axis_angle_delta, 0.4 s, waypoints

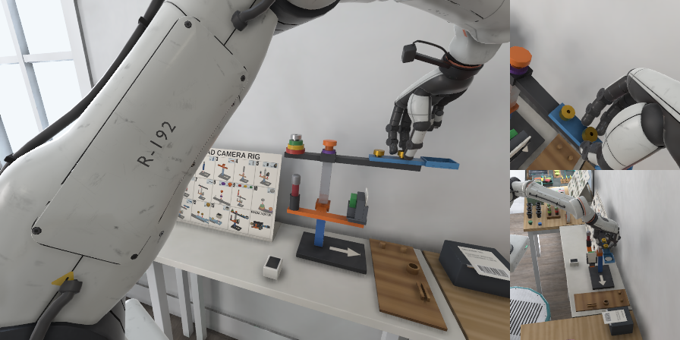R 745 -134 355, 3 2 -100, 83 55 3, 21, tips 21 42 176, 38 85 178, 5 84 177, -14 59 88, -30 57 80. Camera 74 -211 481, 72 62 -31, 65 -76 1

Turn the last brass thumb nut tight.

position: 0.0 -0.1 0.0; rotation: 0.10 0.97 -0.23 0.1; gripper: 0.0; thumb: -0.4 1.7 -0.3; index: -0.1 -1.5 -0.2; middle: 0.9 -0.5 -0.2; ring: 0.0 0.0 -0.1; little: 0.0 0.0 0.0
